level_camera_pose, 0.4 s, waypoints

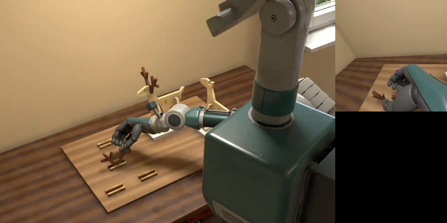R -164 934 1138, -65 63 -43, -54 0 84, 30, tips 15 24 124, 21 69 125, 4 69 125, -12 70 122, -28 73 110. Base. Camera 1035, 0 58 82, 100 1 0
R459733534435563457446500584030t500500500i500500500m500500500r500500500l500500500 B500500500

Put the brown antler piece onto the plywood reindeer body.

R452744530435563458446500584030t501500500i500499500
